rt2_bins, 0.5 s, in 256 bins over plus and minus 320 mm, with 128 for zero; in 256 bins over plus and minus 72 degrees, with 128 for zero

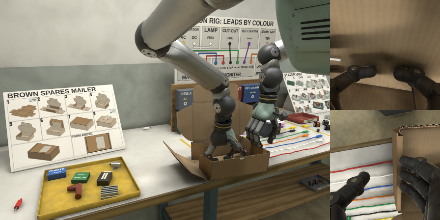R 392 -150 90, 0 2 -100, 9 100 2, 44, tips 0 -33 145, 23 29 145, 0 29 145, -23 29 146. L 454 -12 5, 14 -11 -98, 10 99 -10, 22, tips 0 21 129, 23 -103 128, 0 -19 130, -23 -102 129. Base. Camera -200 496 416, 89 -38 -25, -39 -92 -1

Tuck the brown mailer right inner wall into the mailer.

0 128 128 127 128 128 128 160 128 128 128 128 129 129 128 129 129 128 128 128 128 128 128 128 128 128 208 128 127 128 128 128 128 128 128 128 128 128 128 128 128 128
